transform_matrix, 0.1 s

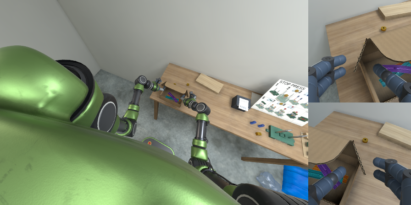R 602 -14 159, 78 22 -59, 39 -91 17, 45, tips 0 -32 146, 12 31 147, -12 31 146. L 601 231 159, 78 -21 -59, -37 -91 -17, 45, tips 0 32 146, 12 -31 146, -12 -31 146. Base. Camera 86 30 919, 38 21 -90, 48 -88 0
right matrix: 0.496 0.388 0.777 0.602 0.362 -0.906 0.221 -0.014 0.789 0.172 -0.590 0.159; gripper: 0.045; thumb: 0.000 -0.032 0.146; index: 0.012 0.031 0.147; middle: -0.012 0.031 0.146
left matrix: 0.503 -0.375 0.779 0.601 -0.351 -0.912 -0.212 0.231 0.790 -0.167 -0.590 0.159; gripper: 0.045; thumb: 0.000 0.032 0.146; index: 0.012 -0.031 0.146; middle: -0.012 -0.031 0.146
base: 0.000 0.000 0.000

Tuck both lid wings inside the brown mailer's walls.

right matrix: 0.483 0.380 0.789 0.622 0.359 -0.908 0.218 -0.008 0.799 0.178 -0.575 0.141; gripper: 0.046
left matrix: 0.493 -0.371 0.787 0.621 -0.350 -0.913 -0.210 0.226 0.797 -0.172 -0.580 0.141; gripper: 0.046; index: 0.012 -0.031 0.147
